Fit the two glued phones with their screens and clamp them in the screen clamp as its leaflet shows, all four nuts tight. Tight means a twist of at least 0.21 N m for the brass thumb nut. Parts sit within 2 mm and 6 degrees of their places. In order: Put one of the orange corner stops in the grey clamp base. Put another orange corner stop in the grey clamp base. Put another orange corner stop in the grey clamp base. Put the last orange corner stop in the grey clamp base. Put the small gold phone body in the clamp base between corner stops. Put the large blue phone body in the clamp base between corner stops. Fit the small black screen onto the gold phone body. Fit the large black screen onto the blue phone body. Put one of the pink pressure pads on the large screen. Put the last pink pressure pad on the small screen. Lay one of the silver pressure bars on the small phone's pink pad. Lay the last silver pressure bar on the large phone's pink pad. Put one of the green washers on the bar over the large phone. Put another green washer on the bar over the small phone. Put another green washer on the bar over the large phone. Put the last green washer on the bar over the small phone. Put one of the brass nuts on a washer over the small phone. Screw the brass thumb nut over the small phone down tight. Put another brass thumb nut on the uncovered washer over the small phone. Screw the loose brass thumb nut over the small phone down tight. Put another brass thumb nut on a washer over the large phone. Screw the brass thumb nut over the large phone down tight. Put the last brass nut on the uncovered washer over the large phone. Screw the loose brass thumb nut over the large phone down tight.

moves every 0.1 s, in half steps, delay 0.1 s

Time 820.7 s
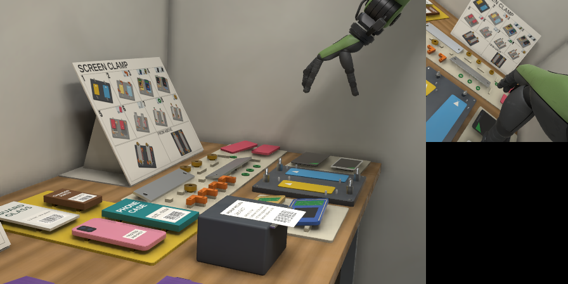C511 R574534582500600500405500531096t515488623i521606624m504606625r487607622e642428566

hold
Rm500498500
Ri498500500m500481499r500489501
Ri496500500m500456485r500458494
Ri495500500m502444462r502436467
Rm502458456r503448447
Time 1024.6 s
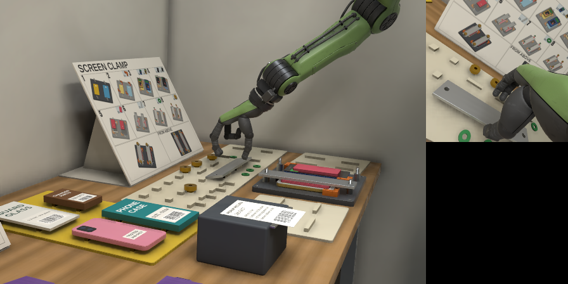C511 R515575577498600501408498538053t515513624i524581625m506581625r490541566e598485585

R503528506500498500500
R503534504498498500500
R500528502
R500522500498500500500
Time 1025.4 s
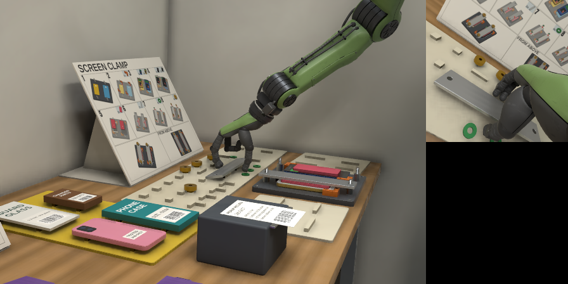C511 R516583577498600499407499537053t515513624i524581625m506581625r490541566e597490580

R517500495498498500500i500499500
hold
Ri500498500
R502500498500500500500
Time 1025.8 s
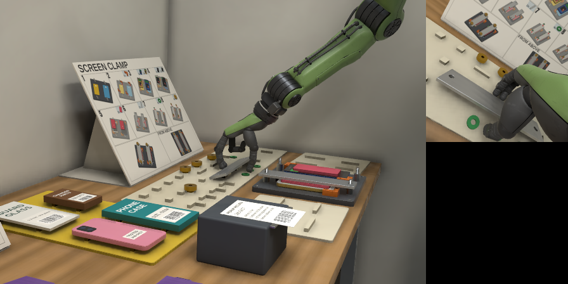C511 R519583576498600498407499536054t515513624i524582625m506582625r490541566e599489581

Rm500498501
Ri500498500
R504500499i500497500
R506500499m500498500
hold
Rm499497499
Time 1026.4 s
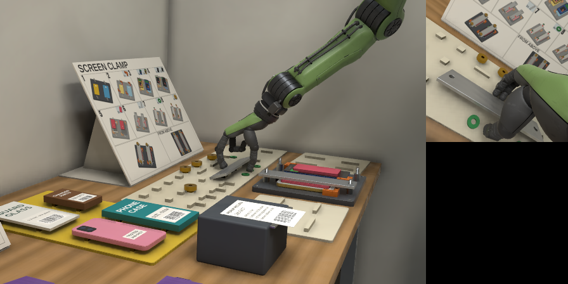C511 R519583576498600497407499536053t515513624i524581626m506582626r490541566e600489581

R496500501
R491498504502502500500
hold
R496498501i500501500m501500500
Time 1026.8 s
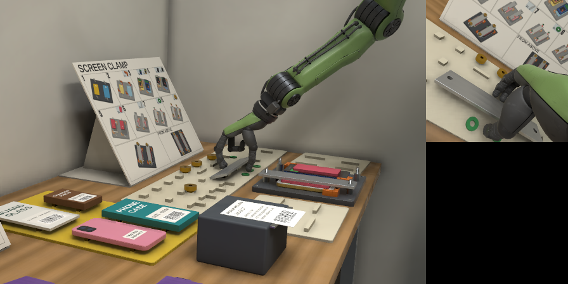C511 R518582577498600498407499537051t515513624i524579626m506579625r490541566e599489581

Rm501501500
hold
Rm500501500
Rm500501500
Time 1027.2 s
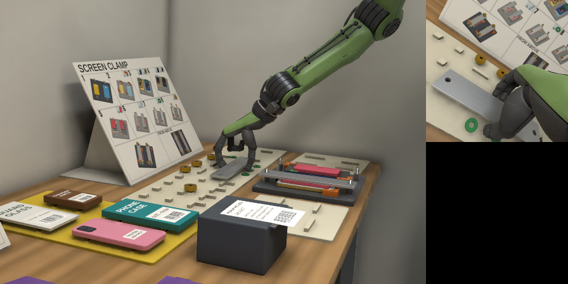C511 R518582577498600498407499537052t515513624i524580625m506580625r490541566e599489581

R498500500500498500500
Rt500502500i500498500m500499500
R498500500500498500500t500505500i500495500m500495500
Ri500495500
Rt500505500i500495500m500495500
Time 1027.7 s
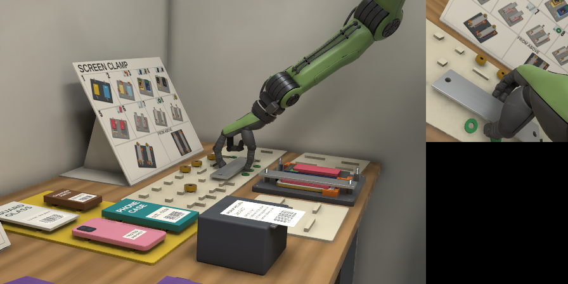C511 R517582577498600498407499536047t515516624i524577626m506578625r490541566e599489581

Rt500504500i500495500m500495500
Rt500504500i500499500m500495500
Rt500504499i500497499m500499499
Rt501512498i499494499m500496499r500500498
Rt501519496i499490498m500492497r500500497
Rt501520496
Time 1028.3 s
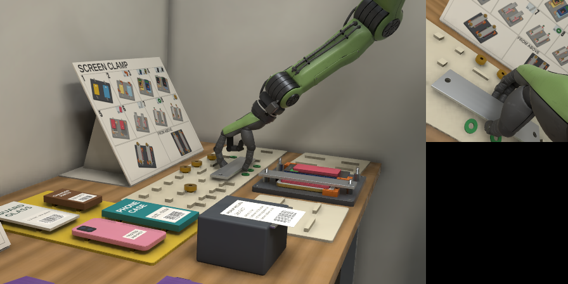C511 R517582577498600498407499536040t515519624i524574625m507574625r490541565e599489581

Rt501520496i499489498m499490498r500500497
Rm499490498r500500497
Ri499489498
Rr500500497
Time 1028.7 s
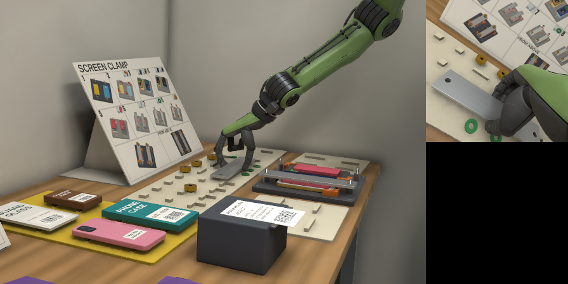C511 R517582577498600498407499536039t515520624i524574625m506574625r490541561e599489581

R500490500
R500476500502500500500
R500454500502494502500r500501498
R500436498503488504500
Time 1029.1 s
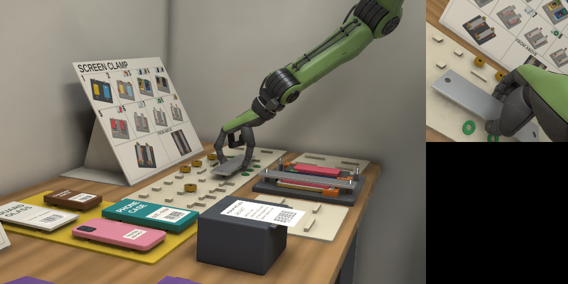C511 R517579577498600499407498535039t515520624i524573625m506573625r490541558e599488582

R511440496500498500500
R529460491497516496500t502521495r500501499
R541480488495530493500
R543492488493536493500
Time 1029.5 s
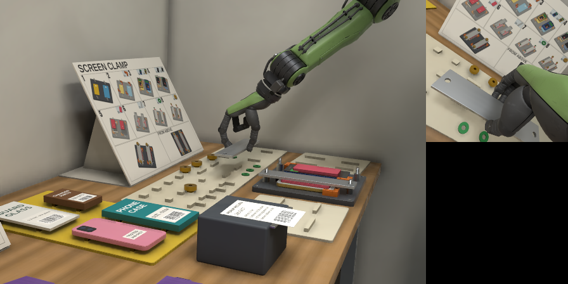C511 R520569576499600499408499539038t515520624i524573625m506573625r490542557e599479591

R543498490493538493500
R545500492495540495500
R543500492497540494500
R543500492497540494500
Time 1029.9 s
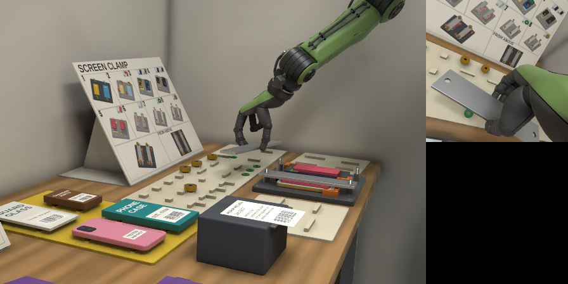C511 R529569574501600495422504562038t515520624i524573625m506573625r490542556e603479591

R543500492497540496500
R543500492497538496500
R543500492497538496500
R542500494500540498500
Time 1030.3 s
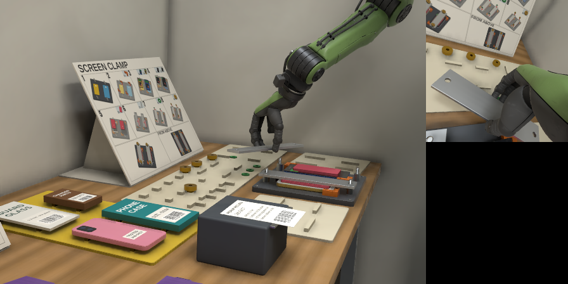C511 R538569573502600492442508581038t515520624i524573625m506573625r490542556e607481589

R542500494500540498500
R544500494502540498500
R546500493502540498500
R544500494502538500500
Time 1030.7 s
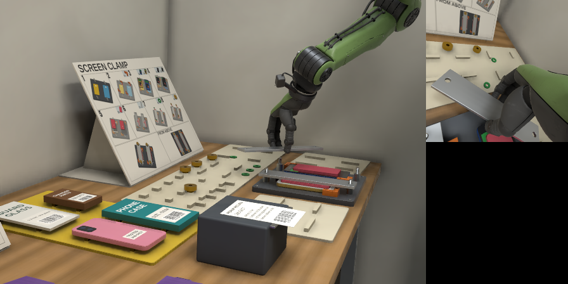C511 R546569572501600492468508594038t515520624i524573625m506573625r490542556e611484586

R546500495504538499500
R546498495504540499500
R548498495506540499500
R548500495506540499500
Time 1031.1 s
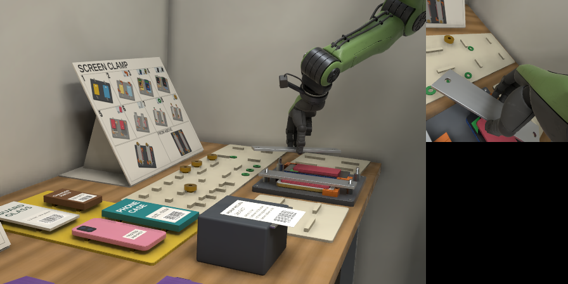C511 R555568571499600494495506600038t515520624i524573625m506573625r490542556e615486583

R550500495506538501500
R550498495508538500500
R548500497508536500500
R542502496508532500500
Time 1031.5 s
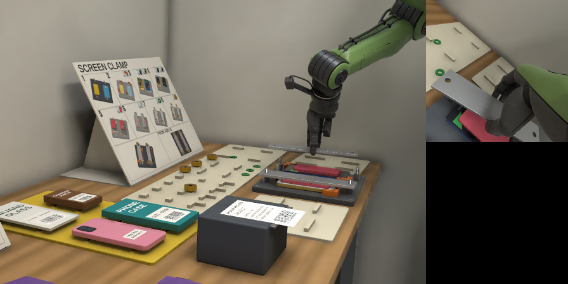C511 R566568571498600500522500597038t515520624i524573625m506573625r490542556e619488579

R534508498506524499500
R524516498504518499500
R514516497502512500500
hold
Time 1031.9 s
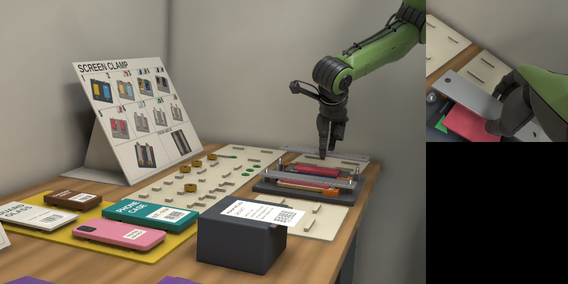C511 R572571571498600504538497592038t515520624i524573625m506573625r490542556e621491575

hold
hold
B500500502
B500500511
B500500522
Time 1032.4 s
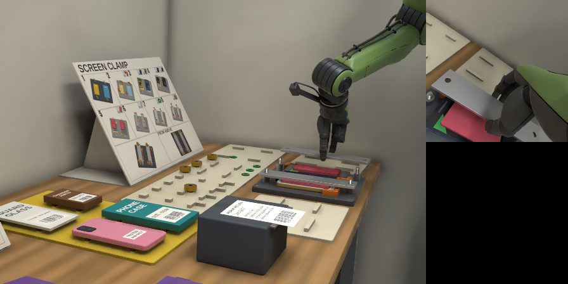C511 R572571570498600504539497592038t515520624i524573625m506573625r490542556e621491575

B500500526
B500500516
hold
hold
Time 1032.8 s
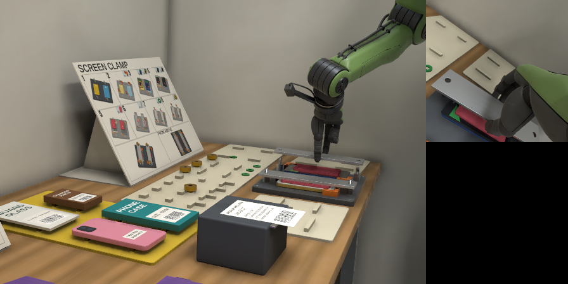C511 R567571567498600504534497594038t515520624i524573625m506573625r490542556e617491574

R502502502502502498500 B500500500
R500504500504504498500
R498506498502504498500
R498506498502504498500
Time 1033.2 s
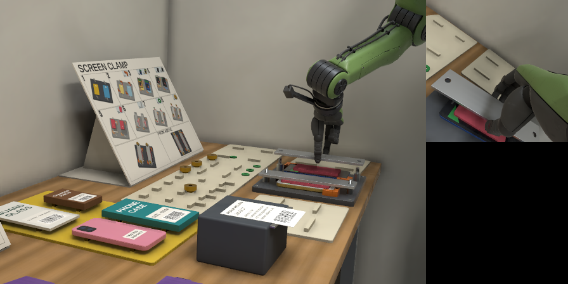C511 R568572567499600505535495593038t515520624i524573625m506573625r490542556e616492573

R500508500t503520495i498489498m500490496r500501499
R502508502
hold
hold
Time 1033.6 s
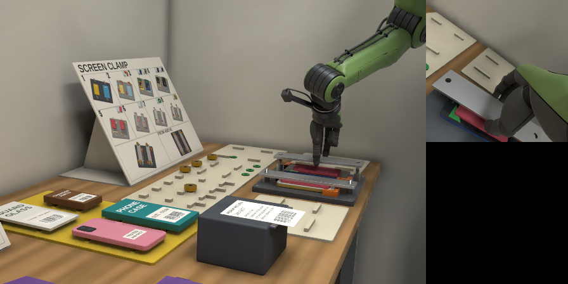C511 R568573567500600506537495593038t516519624i523573625m506573625r490543556e615493572

hold
R500500498497496504500
R500502498493492509500
R502502500493492507500
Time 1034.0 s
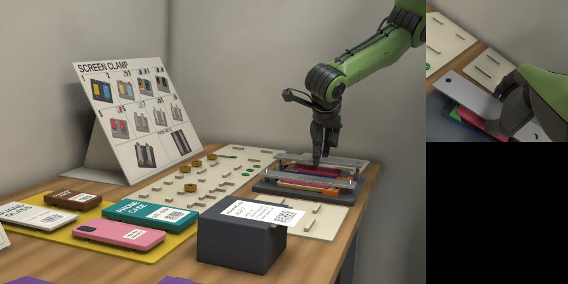C511 R568574567498600504535497594038t516519624i523573625m506573624r490543555e616493572

R502502500t500521495m500491498
R500504500
R500506500
R500506498
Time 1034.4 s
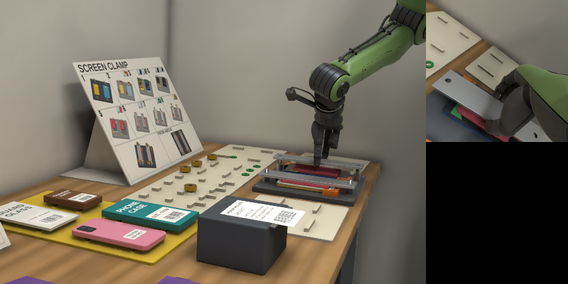C511 R568574567496600501533500594038t515520624i523573625m507573625r490543555e617491573

R500506498498500500500
R500506500
hold
hold
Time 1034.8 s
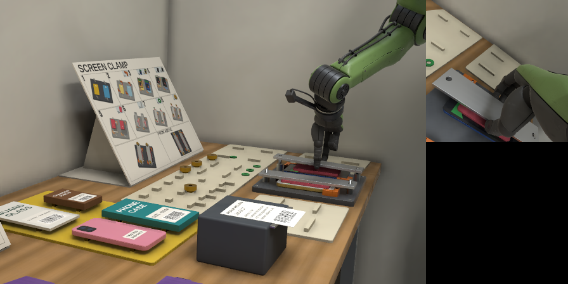C511 R568576567496600501533501594038t515520624i523574625m507573625r490543555e617492573

hold
R502490500
R502484500502500500500
hold
R500496500
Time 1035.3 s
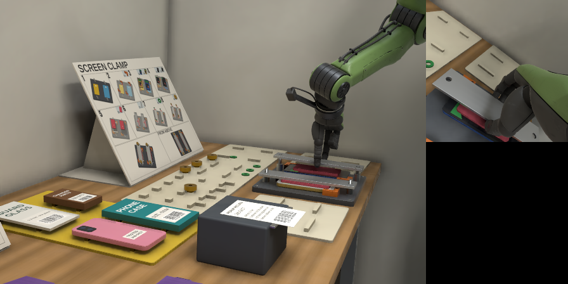C511 R568574567496600501533500594038t515520624i523574625m507573625r490543555e617491574

hold
hold
R500498498503500496500
R498500498505502489500
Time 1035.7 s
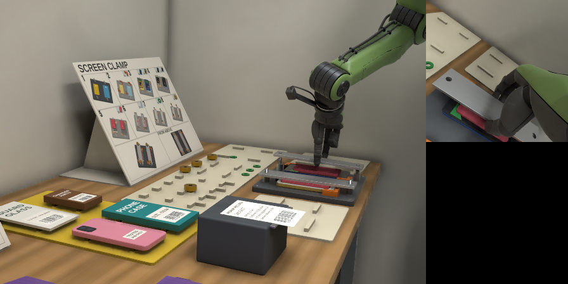C511 R568574567496600502533500594038t515520624i523574625m507573625r490543555e617491574

hold
R498502498
R500502500
R500504500
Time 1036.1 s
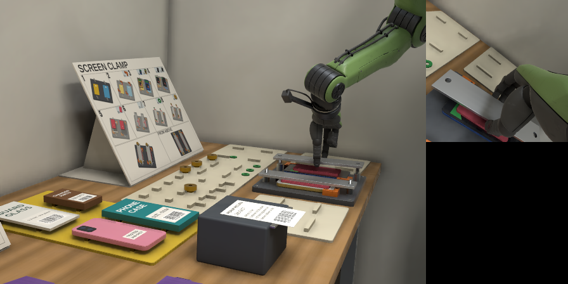C511 R567574567501600504534496594038t515520624i523574625m507573625r490543555e616493572

R500506500
R500506498
hold
hold
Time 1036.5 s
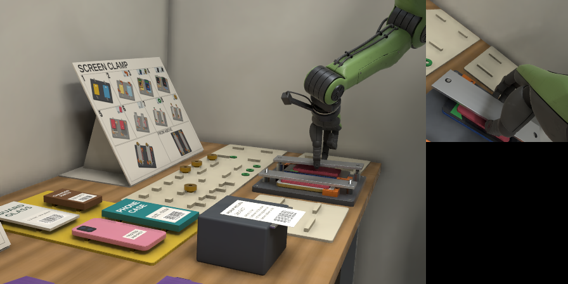C511 R567575567501600504534496594038t515520624i523574625m507573625r490543555e615493571

hold
R502500500498500502500
R502502500497500504500
R502502500497500504500t500520496i500489498m499490497
R500504500499500504500
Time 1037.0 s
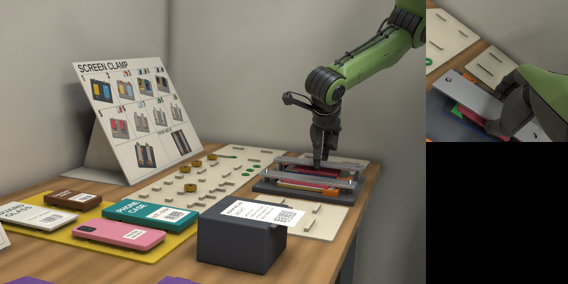C511 R568576567499600503534498594038t515520624i523574625m507573625r490543555e616493572

R500504500498500502500
R500506500
hold
hold
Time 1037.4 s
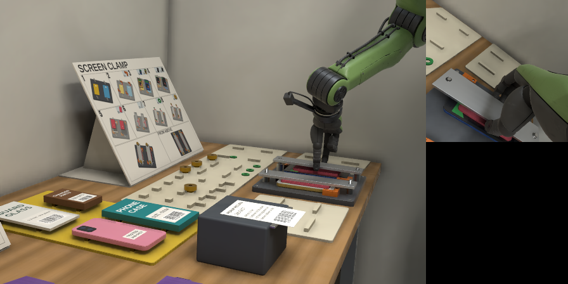C511 R568577567498600501534499594039t515520624i524574625m506573625r490543555e617493572

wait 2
Rt500510498i500495499m500495498
Rt501500500i500499500m500499500
Rt500499500i500502500m500502500
Rt500497500i500503500m500503500
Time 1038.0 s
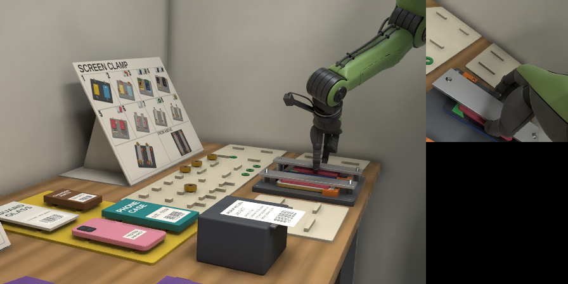C511 R568577567498600501534499594041t515518624i524574626m506574625r490543555e616493572

Rt499497500i500504500m500504500
Rt500494500i500506500m500506500r500499502
Rr500499505
Rt500497500r500499505
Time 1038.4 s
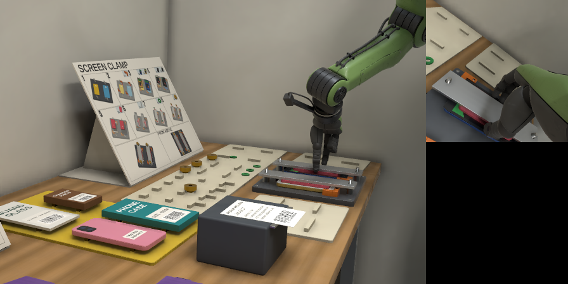C511 R567577567498600501534500594050t515514625i524580626m506579625r490543556e616493572

Rr500499505
Rr500499505
Rr500499504
Rr500499504
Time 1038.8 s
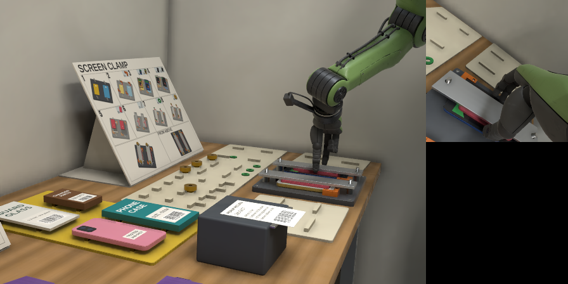C511 R567577567498600501534500594054t515512625i524582626m506581625r490541563e616493572

Rr500499502
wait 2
R502488500
R502476500502498502500
R500478500
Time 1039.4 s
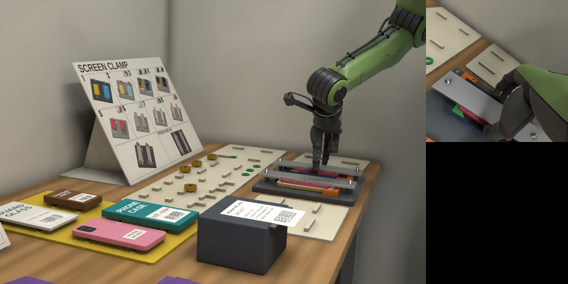C511 R568576567498600502534499594054t515512625i524582626m506581625r490540566e617493572

hold
hold
hold
Ri499501500m500499500
Rt500495501i498507501m499490497
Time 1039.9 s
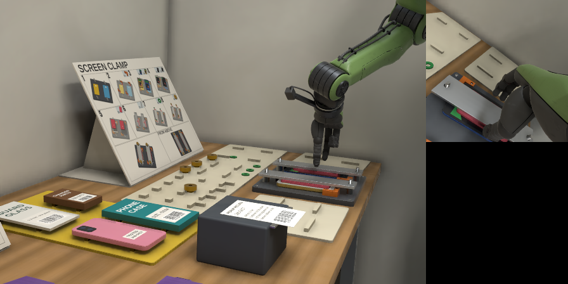C511 R568573567497600502533499594054t515512625i524582626m506581625r490540566e617491573

Rt500486501i495516501m499471480
Rt500479499i494520499m500466461
Rt500481498i494516497m501475456
Ri495508497m501490470
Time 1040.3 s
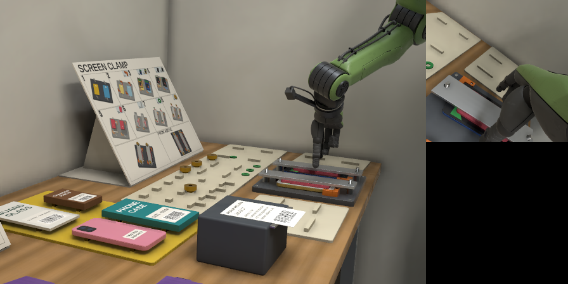C511 R568574567497600502533499594064t515495625i519600626m505548596r490540566e617491573

hold
Rm500500496
Ri500502499m500500498
hold
Rt500511502i500494501
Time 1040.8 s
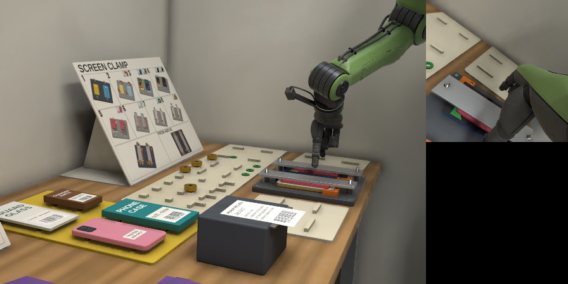C511 R568574567497600502533499594070t515488623i515603625m506544575r490540566e617491573

Rt500516501i500488501
Rt500516498
Rt500511493
Rt500511485i500494490
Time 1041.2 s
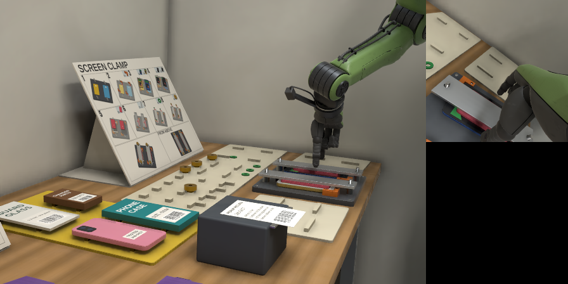C511 R568574567497600502533499594047t515504623i515590626m506543574r490540566e617491573

Rt501510485i500491485
Rt500505491i501490483
Rt500503497i500499499
Rt500506498i500498504m500500499r500500499
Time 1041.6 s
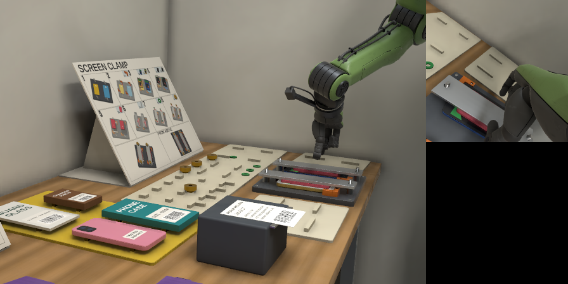C511 R568574567497600502533499594031t516515608i516579610m506543574r490540566e617491573

Rt500501499i500498497m501500500r500500501
Rt500502501i501494495m500500499r500500499
Rt500497500i500502497m500500501r499500500
Rt500500499i499502501r499500500
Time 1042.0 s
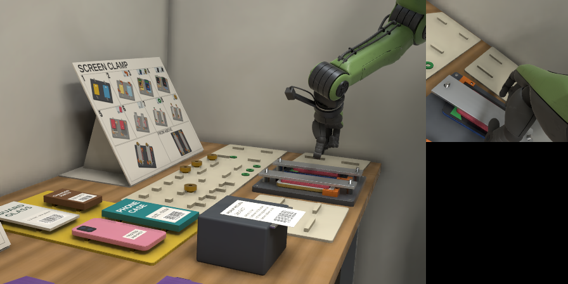C511 R568574567497600502533499594027t516517608i516576610m506543574r490540566e617491573

Rt500505498i500497500m500500499r500500499
Rt501510497i501490497m500500497r501500497
Rt500498500i500500497m500500501r501500500
Rm500500501
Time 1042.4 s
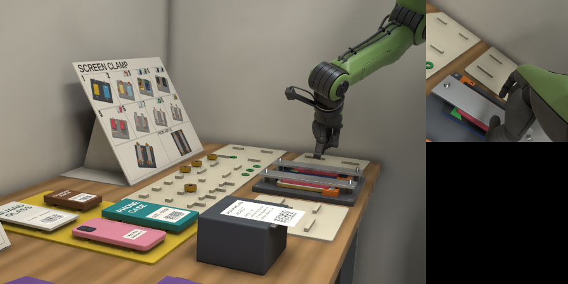C511 R568574567497600502533499594020t516523606i516572609m506544572r490540564e617491573

Rm500500502
Ri500502499r500500501
R492496503500496500500t501504500i501491500
R473488513502486500500
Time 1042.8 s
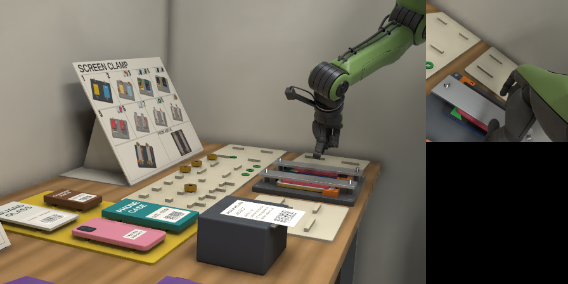C511 R568573567497600502533499594029t516516607i516578608m506543574r490540566e617491573

R449484527502474500500i501495500
R428492537502466500500t500503500i500497500
R413498547504462499500t500503500
R406502556506462499500i500498500
